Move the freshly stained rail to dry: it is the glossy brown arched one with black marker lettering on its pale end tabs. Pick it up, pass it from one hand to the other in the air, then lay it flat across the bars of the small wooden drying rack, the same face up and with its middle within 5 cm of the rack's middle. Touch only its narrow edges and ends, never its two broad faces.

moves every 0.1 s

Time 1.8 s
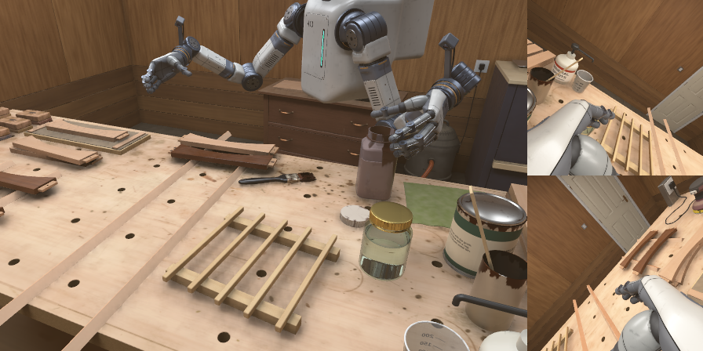C528 R431565522536525410407513466096t515488623i521606624m504606625r487607622l472604602e488584604 L561566424406534498494490599096t515512623i521394624m504394625r487393622l472396602e591595497

Rt500501500i500499500m500499500r500499500l500499500
R501503497501499502500t500512501i500488501m500488500r500488500l500491505
R502508491502497504500t500512501i500486501l500492504
R503513484503495507500t500514501i500487500m500488500r500489500
R504517479505493509500t500502500i500499500m500499500r500494500l501494502
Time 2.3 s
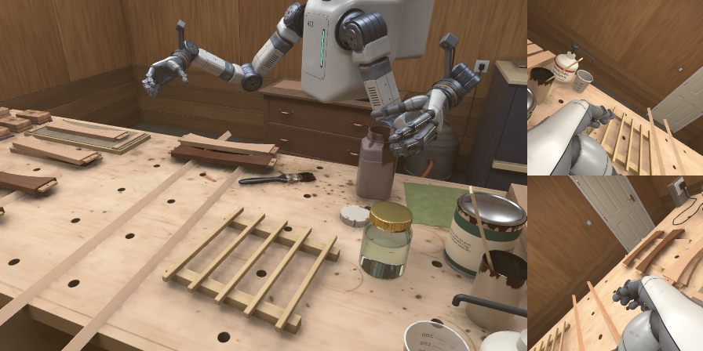C528 R432569517539531413408507461074t515502625i521590625m504593625r488593622l473593608e488584602 L561566424406534498494490599096t515512623i521394624m504394625r487393622l472396602e591595497

R505521476506491511500t500511501i500495501m500497500r500493500l500495502
R506522475507490512500t500504500i500497500m500495500
R508522476507490513500m500495500
R509520477507490513500i500501500m500499500
R510520478508490513500t500513499i500494500m500496500
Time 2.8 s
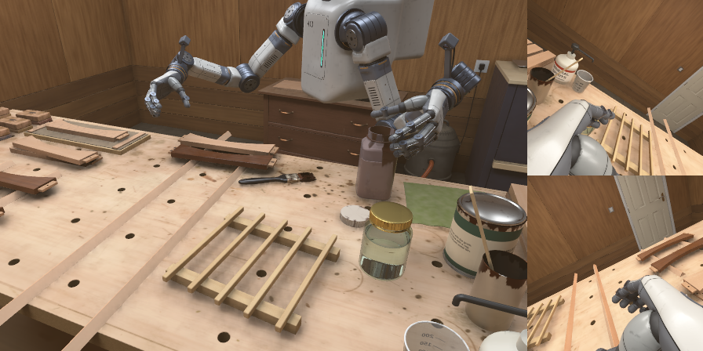C528 R436581505545551427418493444066t515507625i521588626m504589625r488588622l472589609e485583594 L561566424406534498494490599096t515512623i521394624m504394625r487393622l472396602e591595497

R510518479508490513500t500500499i500499500m500499500
R511517482508490512500t500508500i500495500m500496500
R513515484508489512500t500493500i500503500m500500499e497497487
R514513486508489512500m500500499
R515512487508490512500m500501500e493493496
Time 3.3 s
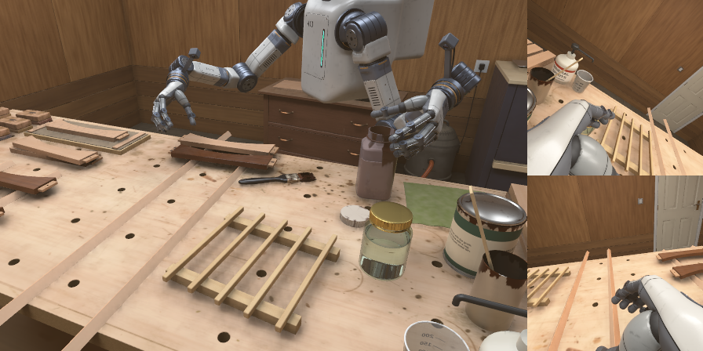C528 R443591496545571445433486427063t515508624i521587626m504587625r488588622l472589609e482581587 L561566424406534498494490599096t515512623i521394624m504394625r487393622l472396602e591595497

R517510489508490512500e488487504
R518509493509490511500e486485507
R519507496509489511500e488487505
R521504499509489511500
R522501502510490510500
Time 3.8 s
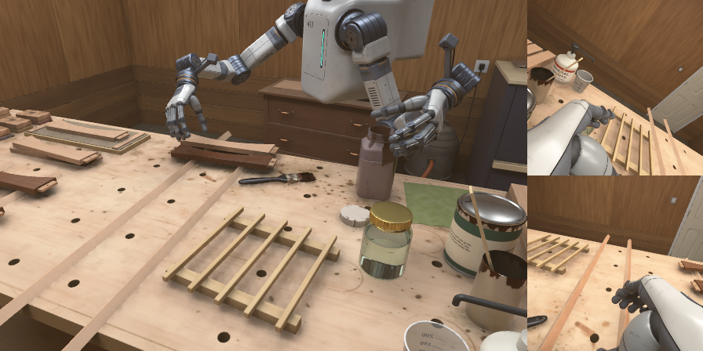C528 R453595494536587467452487413065t515507624i521587626m504587625r488588622l472589609e477574589 L561566424406534498494490599096t515512623i521394624m504394625r487393622l472396602e591595496

R524499505510490510500
R524498507509490509500
R522496509508491508500
R517495509507494506500
R512496507505496504500
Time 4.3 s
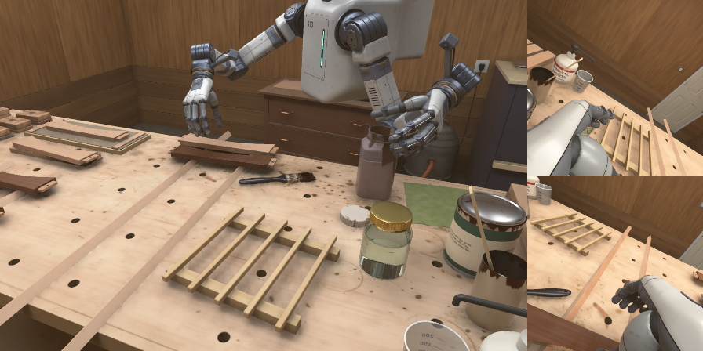C528 R464593499526596486467495406065t515507624i521587626m504587625r488588622l472589609e474571591 L561566424406534498494490599096t515512623i521394624m504394625r487393622l472396602e591595496

R507498504503497502500
R503499502
hold
hold
R500501500
R498509500
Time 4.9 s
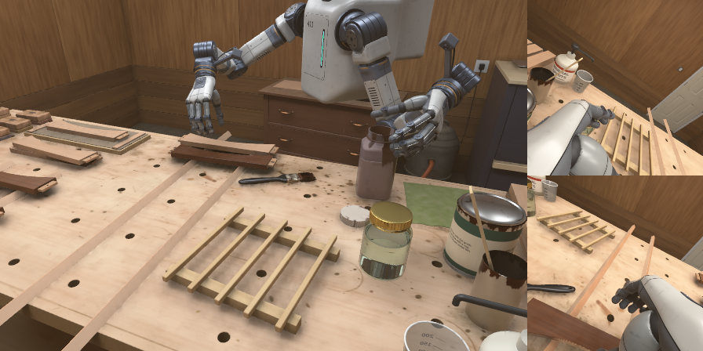C528 R465593500525596488469496405065t515507624i521587626m504587625r488588622l472589609e474570591 L561566424406534498494490599096t515512623i521394624m504394625r487393622l472396602e591595496

R496518500500501500500
R495525501
R496527501
R498523501
R499517500e502502503
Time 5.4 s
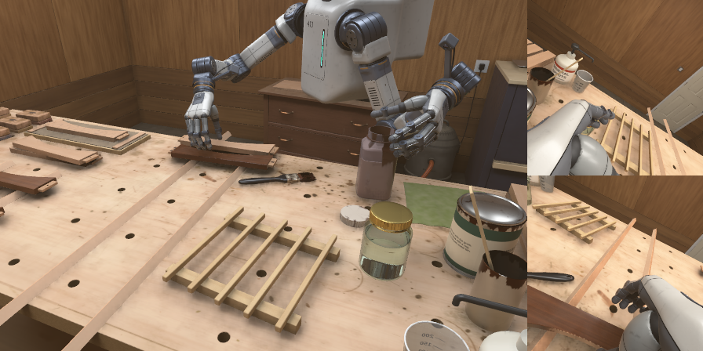C528 R463604500525596488468496405065t515507624i521587626m504587625r488588622l472589609e476574592 L561566424406534498494490599096t515512623i521394624m504394625r487393622l472396602e591595496

R500509500e499498502
hold
hold
R500512500t500506500i500496500m500495500r500495500l500497500e498497503
R500523500e495493505
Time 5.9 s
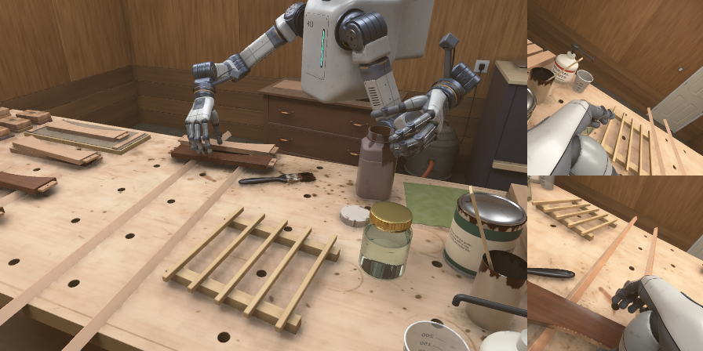C528 R463609500525596488468496405063t515508624i521586626m504586625r488587622l473588610e476573593 L561566424406534498494490599096t515512623i521394624m504394625r487393622l472396602e591595497

R499522501i500496500m500495500r500495500l500497500e495492504
R500514501t500504500i500496500m500495500r500495500l500496500e496494502
R500507500t500504500i500495500m500495500r500495500l500496500
Rt500504500i500495500m500495500r500495500l500496500
R500500500t500504500i500495500m500495500r500495500l500496500
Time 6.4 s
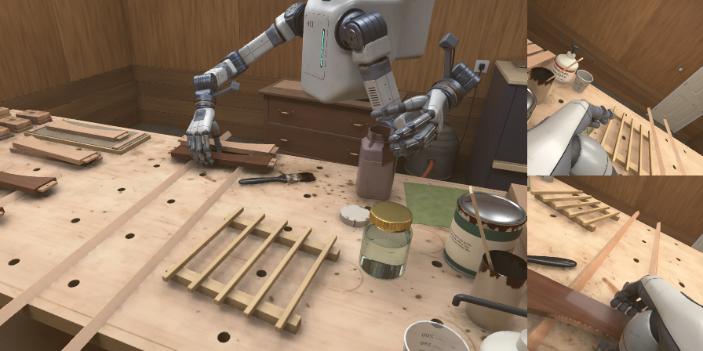C528 R463616500525596488468496405047t515516624i521579626m504577625r488578622l473581609e474571594 L561566424406534498494490599096t515512623i521394624m504394625r487393622l472396602e591595497

Rt500504500i500494500m500495500r500495500l500496500
Rt500504500i500494500m500495500r500495500l500496500
Rt500504500i500494500m500495500r500495500l500496500
Rt499500500i500494500m500498500r500495500l500496500
Rt500506499i500496499r500495500l500492500
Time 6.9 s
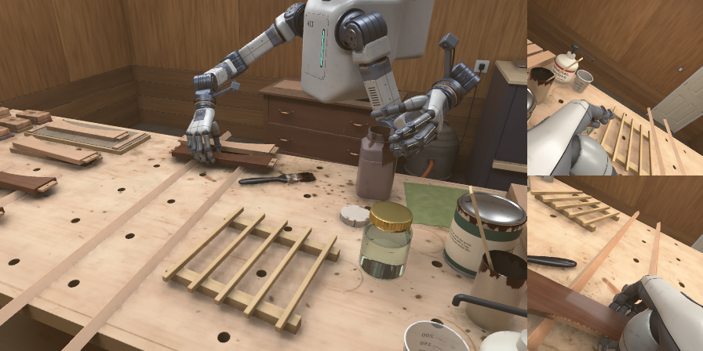C528 R463616500525596488468496405038t515518625i521571626m504572626r488571622l472575609e474571595 L561566424406534498494490599096t515512623i521394624m504394625r487393622l472396602e591595497

Rt501520496i500491498m500496499r500498499
Rt503533490i500486495m500493497r500496499
Rt503535489i499484495m500492497
Rt502535488i499481494m500490497l501498499
R500499500t501534489l501497499
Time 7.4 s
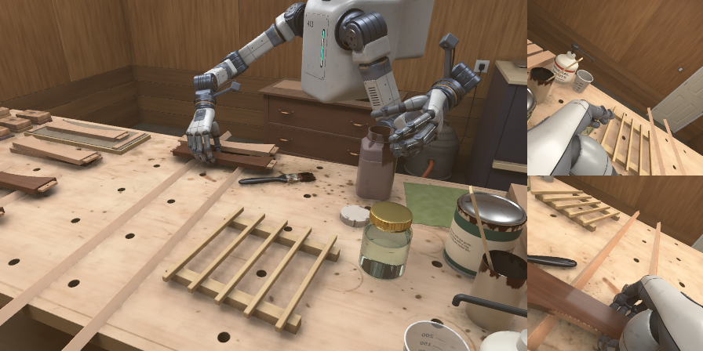C528 R463616500525596488468496405034t517521624i520571625m504571625r487570622l472569609e474571595 L561566424406534498494490599096t515512623i521394624m504394625r487393622l472396602e591595497

R500495500r501495499l500498500e499495500 L500496500e500496500
R500488500e499487500 L500488500e500488500
R500480499e499480499 L500480500e501481499
R500474500e499477500 L500475500e502478498
R500473500e499477500 L500474500e502477498
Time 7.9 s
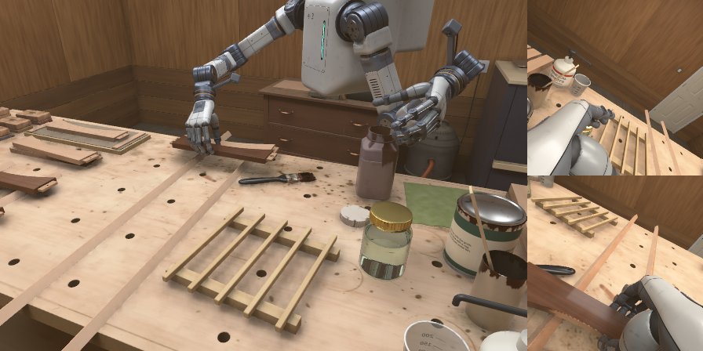C528 R463608500525596488468496405034t517521624i520571625m504570625r488569622l472568609e474563595 L560558424406534498494490599096t515512623i521394624m504394625r487393622l472396602e592588496

R499475500e499477500 L500476500e501478499
R500478500e500479499 L500479500e500479500
R500479500t500534488l501498500e500479500 L500480500e499479500
R500480500e500480500 L500480500e499480501
R500482500e501480499 L500482500e498480502
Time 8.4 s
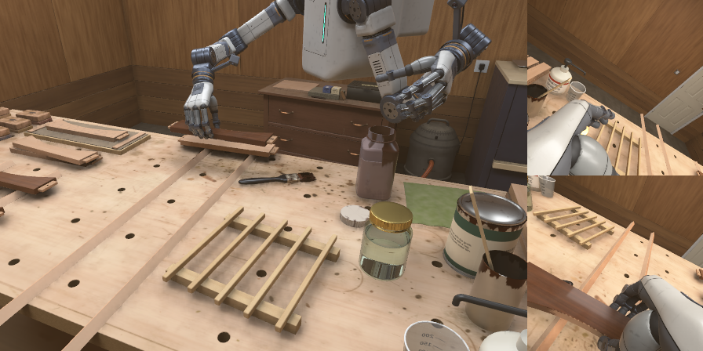C528 R463597500525596488468496405034t517521624i520571625m504570625r488569622l472568610e474552595 L560547424406535498494490599096t515512623i521394624m504394625r487393622l472396602e592576496

R500489500e502485499 L500490500e497485504
hold
Rt499534488
hold
hold
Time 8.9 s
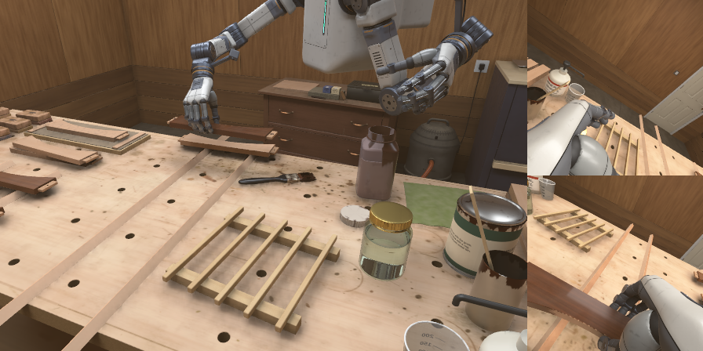C528 R463594500525596488468496405034t517521624i520571625m504570625r488569622l472568610e474548595 L560543424406534498494490599096t515512623i521394624m504394625r487393622l472396602e591572497

hold
R499493494498501501500 L496491496498501499500t500489501i500511501m500512500r500512500l500509504
R498486488496502502500 L491482491495501497500
R496479480494502503500t498534488i500481495 L484474485491502496500t500487501i500513500m500512500r500511500l500507503
R494475476493502504500 L478468482488503494500t500497500i500501500m500501500r500506500l501504502
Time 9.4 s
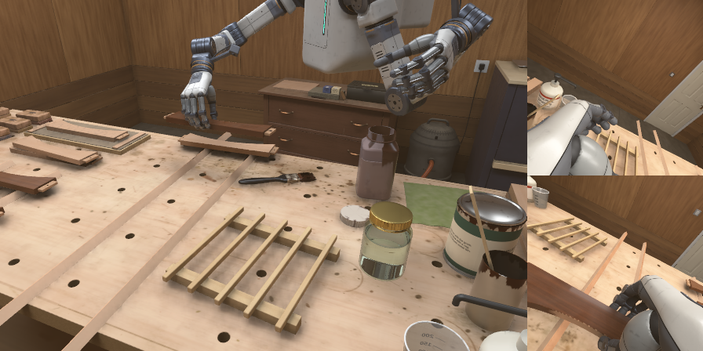C528 R461587494521596481466489407034t516521624i520571625m504570625r488569622l472568610e474547592 L556535419408539497496500600076t515499625i521408625m504407625r488406622l472405606e593570490

R493470471492503505500 L472463481486504493500t500485501i500507501m500504500r500507500l501506503
R493469470491503506500 L468462482485504493500t500496500i500505500m500505500
R493468469490503506500 L464466486484504493500t500497500i500503500m500505500
R492469469490503506500 L462470491483503492500i500498500m500501500
R491469469490504506500e496489480 L460476495483503492500t500487499i500505500m500503500
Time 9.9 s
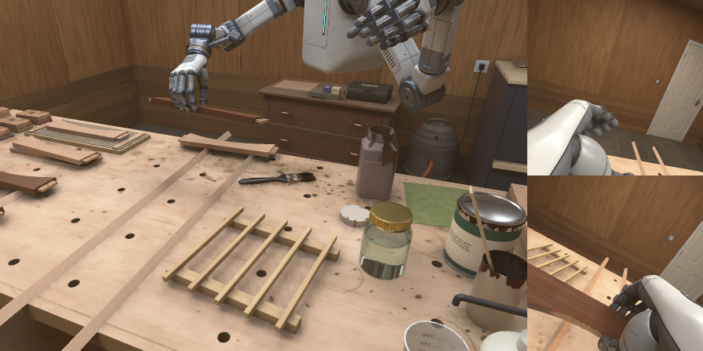C528 R457571477509593464463470412034t516521624i521571625m504570625r488569622l472569610e472545583 L537517411414551490506528596067t515493625i521411626m504411625r488412622l473410609e594561471

R492469468490504506500e495486480 L458480499483504492500t500501500i500501500m500501500
R492470469490503506500e494482480 L456486504484504493500t500494500i500503500m500504500
R492470469490503506500e494477480 L454492508484504493500t500507500i500498500m500500499
R491471469490504506500e495476479 L452497513484504492500m500499500
R491470468490504506500 L450502517483504492500m500499500
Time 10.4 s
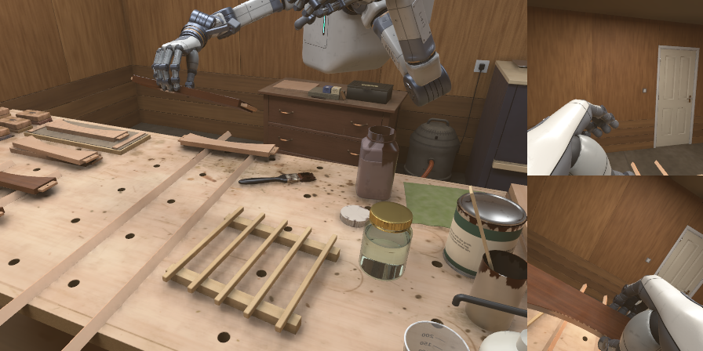C528 R451555459496585448462450422034t516521624i521570625m504570625r488569622l472569610e469534571 L512513415422559480519554582065t515492625i521413626m504412625r488412622l473410609e592554461

R491471469490503506500 L451507520484504493500
R491469468490503506500t497534488 L451510523485504493500
R490471469490504506500e510490472 L454514524487504494500
R491472469490504506500e510485472 L456516526488504494500
R492475472491503505500e510483474 L461516524490503495500
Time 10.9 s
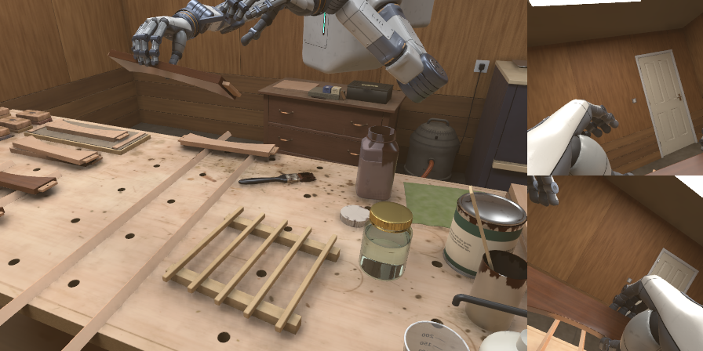C528 R446538441483573434464433435034t514520624i521570625m504570625r488570622l472569610e474528557 L487519427428562469532570564066t515493625i521413626m504413625r488412622l473410609e586550454

R493479476493503504500e511485476 L468515521491502496500
R494485483495502503500e510489482 L477512515494502497500
R496489489496501503500e508494488 L485508510496502498500
R498494495e504498494 L493504505
R500498499499501500500e501500498
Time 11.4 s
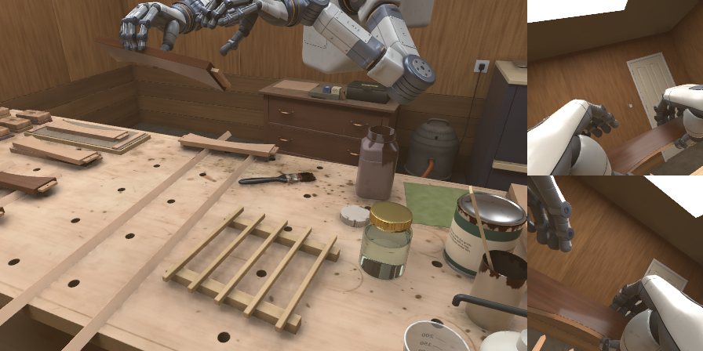C528 R444532434479567429465427441034t514520624i521570625m504570625r488570622l472569610e478522548 L478524432429562465536573557066t515493625i521413626m504413625r488412622l473410609e578550451

Re500501500
Rt499534488i500483495m501492497l500497499 L500500500
hold
L498500500t500498500i500502500m500502500r500503500l500502500
L490499498t500494500i500501500
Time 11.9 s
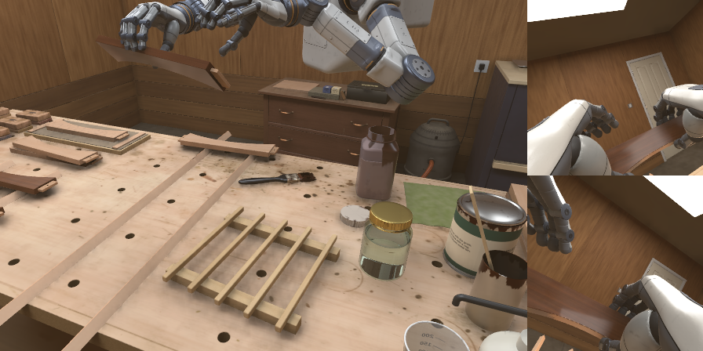C528 R444532435478567429465427442035t514520624i521570625m504570625r488570622l472569609e478523548 L477524432429562466537573557064t515493625i521414626m504414625r488413622l473412609e578550451

L481500495t500498500i500502500m500502500r500502500
R499500500 L475506489t500493500i500503500m500502500
L472514484t500502500i500501500m500501500
L477518483
Rt500535488m501492498l500498500 L484518485
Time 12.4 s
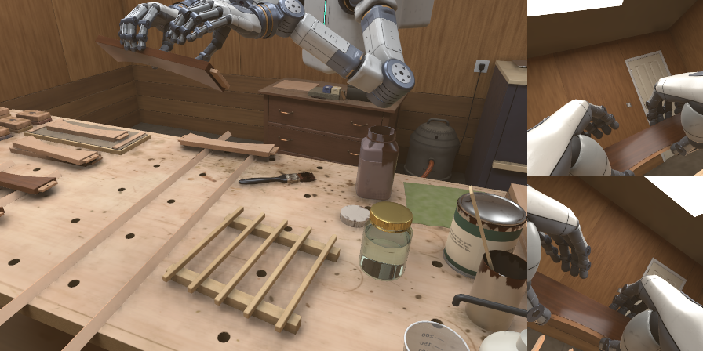C528 R443532434478567429465427441035t514520624i521570625m504570625r488570622l472569609e478523548 L465530425430562466537573558060t515491625i521415626m504415625r488415622l473412609e568552452

L491515488
L494510493
L497505497
hold
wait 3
Lt500496500i500503500m500505500r500505500l500505500
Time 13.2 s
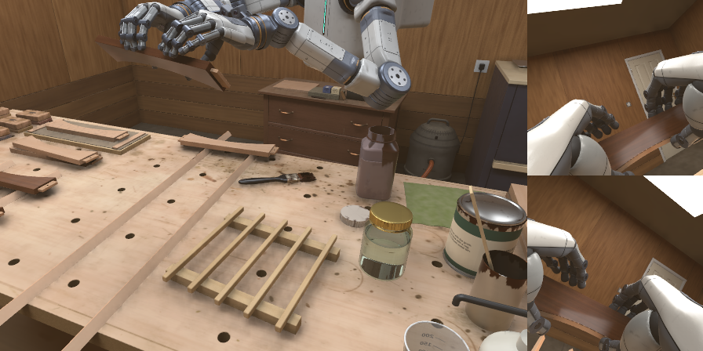C528 R443532434478567429465427441035t514520624i521570625m505570625r488570622l472570609e478523548 L463534422429562466536573557061t515491625i521415626m504415625r488415622l473412609e567554453

hold
Rt501535489m500492498 Li500504500m500505500r500505500l500505500
Lt500496500i500504500m500505500r500505500l500505500
Li500505500m500505500r500505500l500505500
Lt500496500i500506500m500505500r500505500l500505500
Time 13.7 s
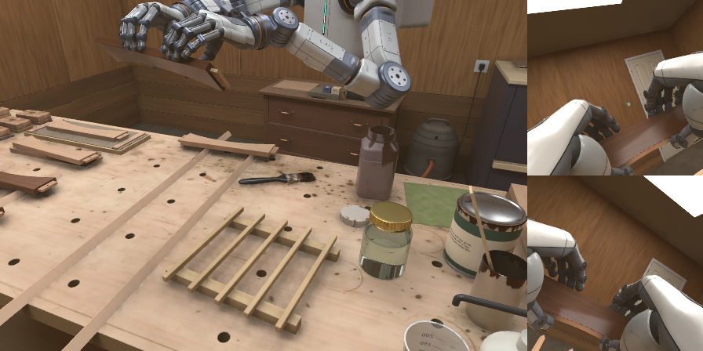C528 R443532434478567429465427441035t515520624i521570625m505570625r488570622l472569609e478523548 L463534422429562466536573557047t515486625i521422626m504424625r488423622l473422609e567554453

Lt500496500i500506500m500505500r500505500l500505500
Lt500496500i500507500m500505500r500505500l500505500
Lt500500499i500507500m499500500r500505500l500505500
Rt502535488 Lt500493499i500504499m500501499r500506500l500505500
Lt501479496i500509497m500504498r500502499
Lt502466491i500515495m501508497r500504499
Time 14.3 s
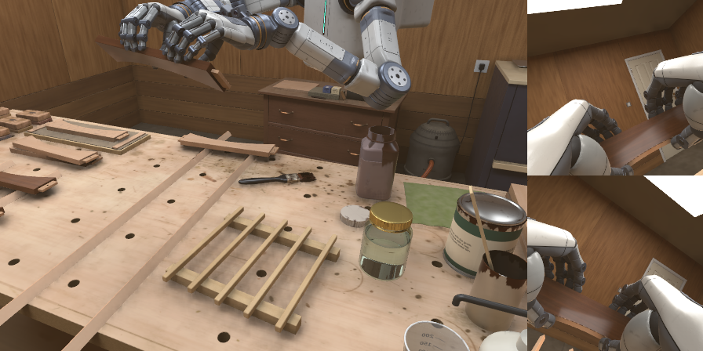C528 R444532435478567429465427441035t515520624i521570625m505570625r488570622l472570609e478522548 L463533422429562466536573557042t515484624i521428626m504427625r487429622l473430609e567554453

Lt503464489i499517495m500509498r500505499
Li499518495m500509498r500504499l500502500
Lr501505499
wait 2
Rt501519496i500492498m500496499r500497499l500499500
Rt499500500i500499500m500499500r500499500l501500500
Rt500498500i500502500m500502500r500502500l500502500
Rt500496500i500504500m500504500r500504500l499504500
Rt500492499i500511500m500510500r500510500l499513500
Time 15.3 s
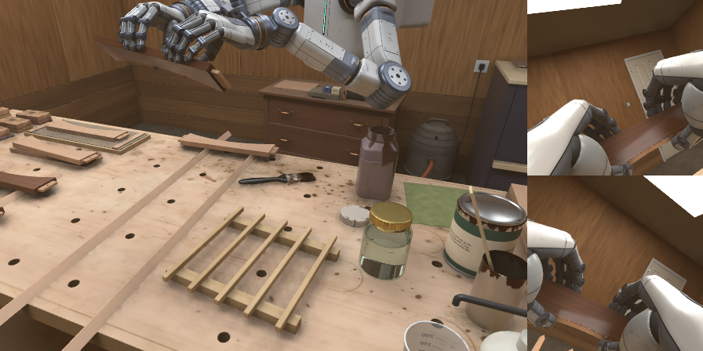C528 R443532435478567429465427441040t515517625i521572625m504572625r488572622l473572609e478522548 L463534422430562466537573557039t516482624i520428625m504428625r488429622l472430609e567554453

Ri500510500m500510500r500510500l500512500
Rt500497500i500506500m500506500 Lt501466489l501502500
hold
R502497503
R505491509t500501500
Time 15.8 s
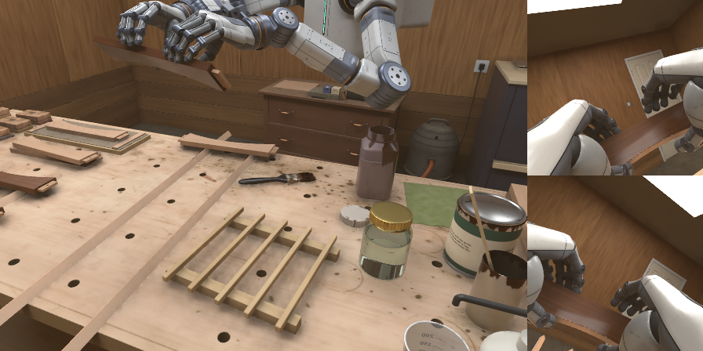C528 R444531435478567429465427442055t515512624i521581625m504581626r488582622l473584609e478523549 L463534422430562466537573557039t516482624i520428625m504428625r488429622l473430609e567554453

R504484517 L500503497
R500479525 L498510491502499500500e502499498
R493477532 L500518483504499498500e505497497
R484480535 L506523477506499496500t500466489r500505499
R478483535 L514528473509499494500
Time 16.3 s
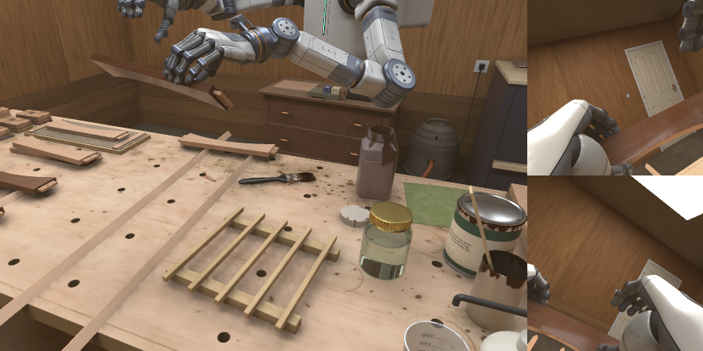C528 R441521449478567429465427442054t515512624i521581625m504581626r488582622l473584609e468520563 L463541415432566468538569562039t516482624i520428625m504428625r488429622l473430609e569552452

R477488530 L520532471512499493500
R480491522 L524533469513499492500
R486495514 L526532470512499492500
R491497508 L528532471512498492500
R496499504 L529533473512498492500
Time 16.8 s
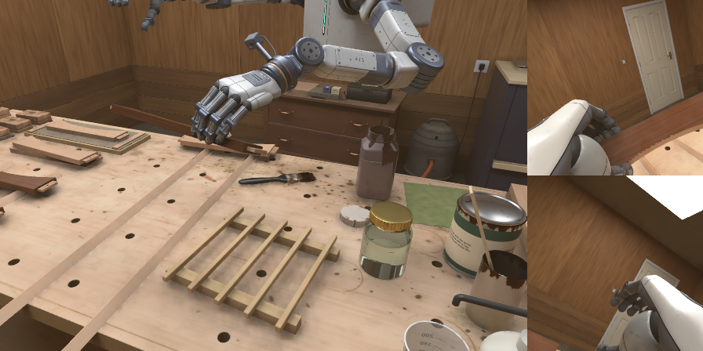C528 R432516460478567429465427442054t515512624i521581625m504581626r488582622l473584609e464513574 L478561399444582485545545577039t516482624i520428625m504428625r487429622l473430609e579543447

L529533475512499492500
L529535475512499492500e510474491
L528534476511499493500e504479492
L528534477511499493500t499466490e500487495
L528536479511499494500e495497497
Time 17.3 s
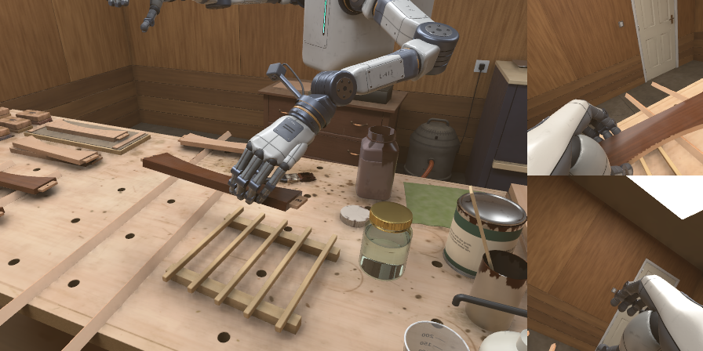C528 R432517460478567429465427442054t515512624i521581625m504581626r488582622l473584609e464513574 L494580386456590503549521585039t515482624i520428625m504428625r487429622l473430609e583532443

L527537480510499494500e491508501
L525540482509499494500e486518505
L521539485507499495500
L517537488505500497500
L512532492503500498500
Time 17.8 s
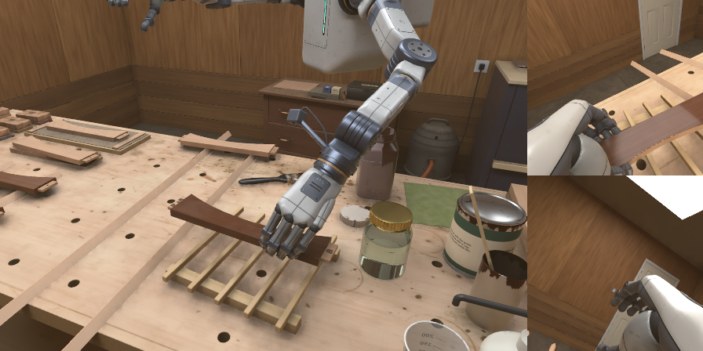C528 R432517460478567429465427442054t515512624i521581625m504581626r488582622l473584609e464513574 L506600378463592515549505587039t515482624i520428625m504428625r487429622l473430609e575541445

L507525496502500498500
L503518498
L501510499
hold
hold
hold
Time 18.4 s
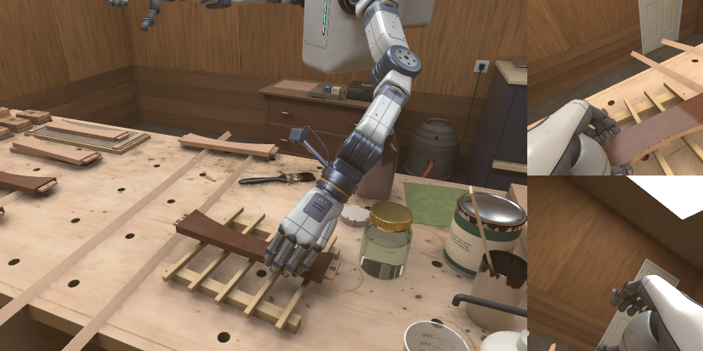C528 R432517460478567429465427442054t515512624i521581625m504581626r488582622l473584609e464513574 L508607378465592516549503587039t515482624i520428625m504428625r487429622l473430609e568544446

hold
Li500518496l499502500
Le498505503
L500499500e496509506
Le494510506
Lm501509497l500504499e493509506
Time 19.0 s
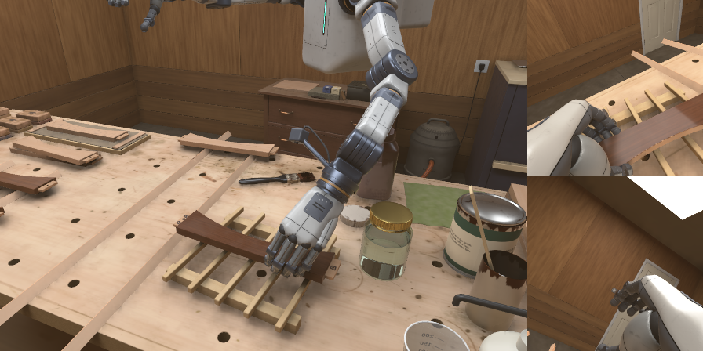C528 R432517460478567429465427442054t515512624i521581625m504581626r488582622l473584609e464513574 L508607378465592516549503587039t515482624i520428626m504428625r487429622l472430610e567547448

Le492509506
Le491509506
L499499499e490506506
Le489505505
L500499500e489506506
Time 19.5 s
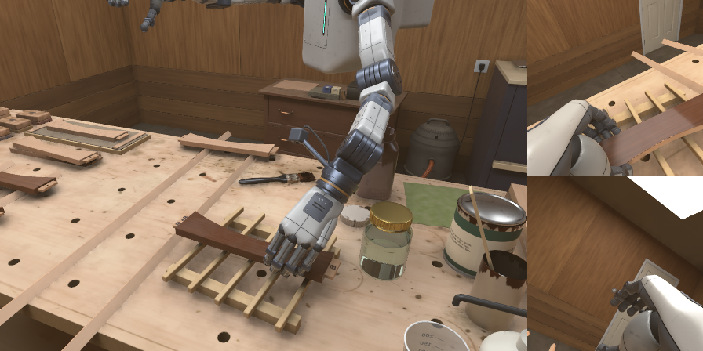C528 R432517460478567429465427442054t515512624i521581625m504581626r488582622l473584609e464513574 L508607377465592516548503587039t515482624i520428626m504429625r487429622l472431609e562551451

Le489505506
Le488504505
Le487502505
Le487501504
L500499499e486499504
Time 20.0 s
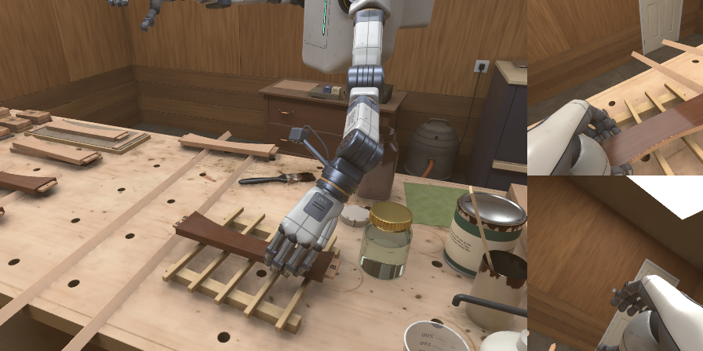C528 R432516460478567429465427442054t515512624i521581625m504581626r488582622l473584609e464513574 L508607378465592516549503587039t515482624i520428626m504429625r487429622l472431609e555553454

Le486498503
L500499500500500500500e486498503
Le486497503
Le486496502
L500500500e489495500
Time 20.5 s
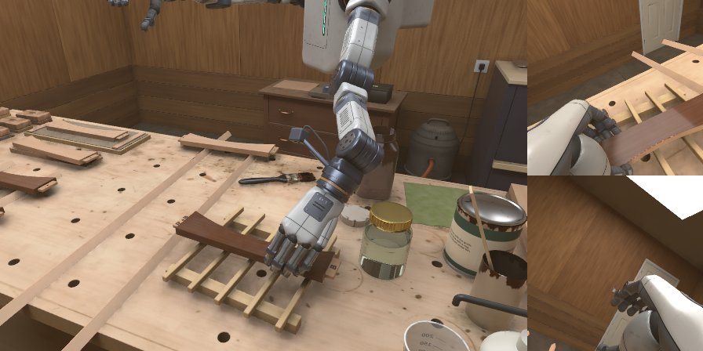C528 R432517460478567429465427442054t515512624i521581625m504581626r488582622l473584609e464513574 L508607378465592516549503587039t515482624i520428626m504429625r487429622l472431609e547552455

L501502500e494496499
L500504500e499497499
L500505500e502498498
L500505499t498465489l501503500
L500505500
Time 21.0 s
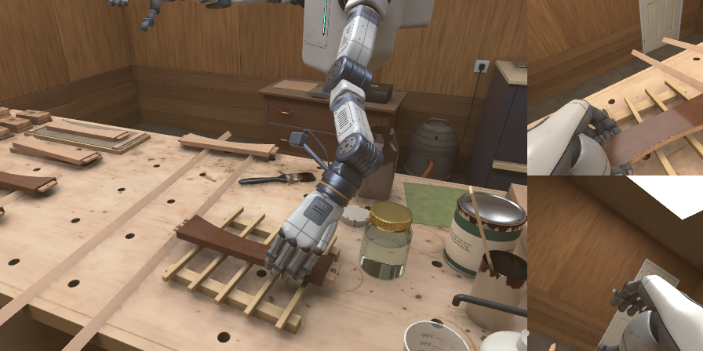C528 R432517460478567429465427442054t515512624i521581625m504581626r488582622l473584609e464513574 L508610378465592516549503587039t515482624i520428626m504429625r487429622l472431609e546550454

L500504500
L501504500
L501504500
L500504500
L500504500
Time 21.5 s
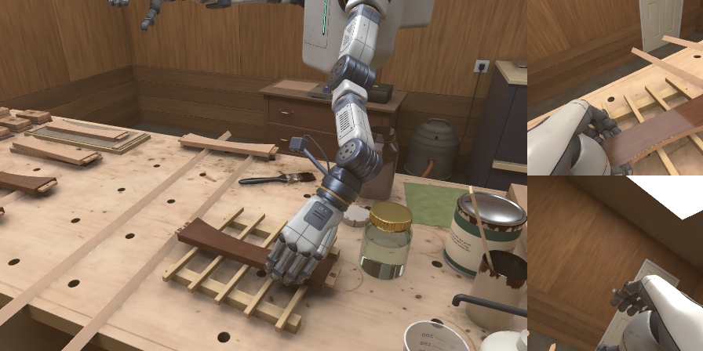C528 R432516460478567429465427442054t515512624i521581625m504581626r488582622l473584609e464513574 L508612378465592516548503587039t515482624i521429626m504429625r487429622l473430609e547549453

L500500500
hold
hold
hold
hold
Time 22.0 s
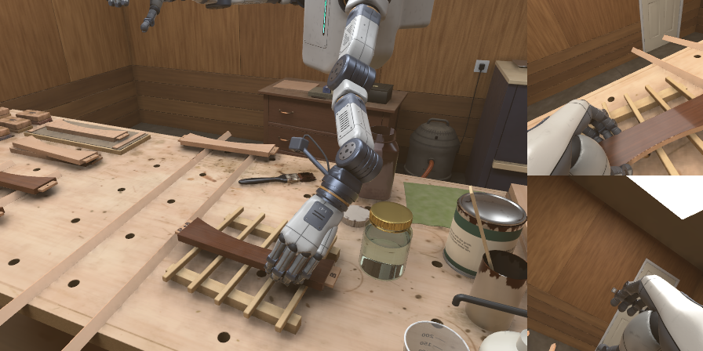C528 R432517460478567429465427442054t515512624i521581625m504581626r488582622l473584609e464513574 L508611378465592516549503587039t515482624i521428626m504429625r487429622l473430609e547550453

hold
Lt499475494i500512497m500506498r500504499l500502500
Lt499493499i500504499m500502499r500501500l500501500
Lt500501500i500499500m500499500r500499500l500499500
Lt500503500i500497500m500497500r500496500l500496500
Lt500504500i500494500m500494500r500494500l500494500
Lt500509499i500487499m500488500r500488500l500487500
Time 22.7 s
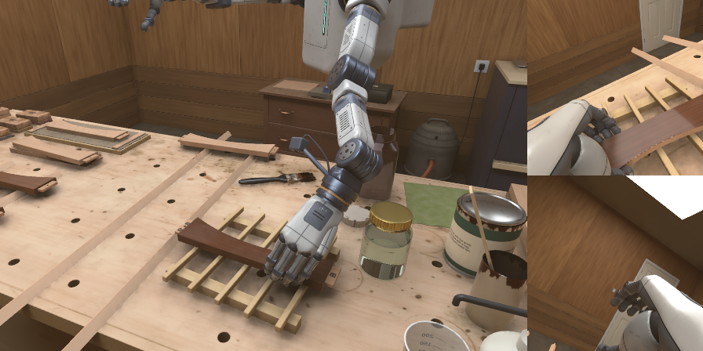C528 R432517460478567429465427442054t515512624i521581625m504581626r488582622l473584609e464513574 L508612378465592516549503587044t515486624i521426626m504426625r487427622l473428609e547550453

Lt500506500i500491500m500490501l500490500
Lt500502500m500493501
L500498500m500496500l500496500
L499490500499500501500t500498500i500501500m500497500
L499479499498500501500m500501500
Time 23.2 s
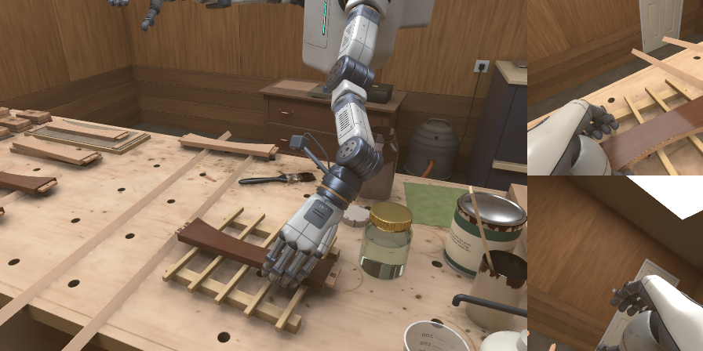C528 R432517460478567429465427442054t515512624i521581625m504581626r488582622l473584609e464513574 L508610377464592515548504587061t515491624i521416626m504414625r487416622l473414609e546551454

L498468498495500502500
L497460497492500504500m500502500
L496456496489500507500
L496455494487500508500
L496458493485500509500
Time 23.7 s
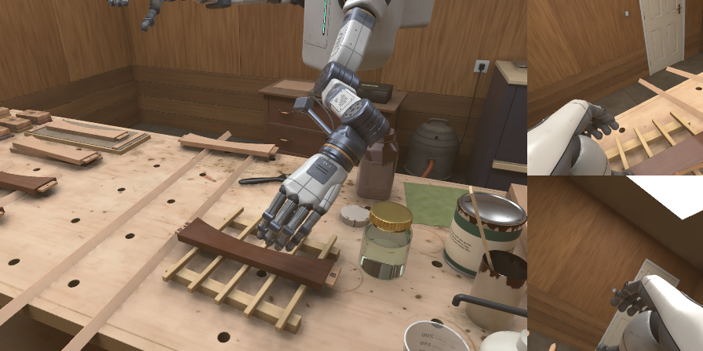C528 R432517460478567429465427442054t515512624i521581625m504581626r488582622l473584609e464513574 L506589375457590500547523585059t515490624i521416626m504416625r487416622l473414609e541555461

L495461493485500509500
L496469493487500508500e492500505
L496475494489500506500
L497484496492500505500
L498489497494500503500
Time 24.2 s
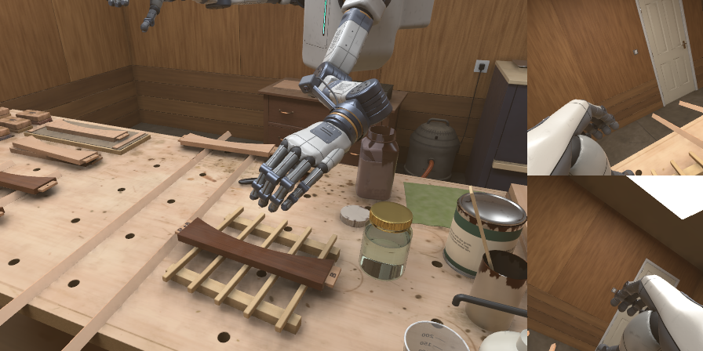C528 R432517460478567429465427442054t515512624i521581625m504581626r488582622l473584609e464513574 L504573371446582481543546578059t515490624i521416626m504416625r487416622l473414609e537556463

hold
L499499500499500501500
L499500500
hold
hold
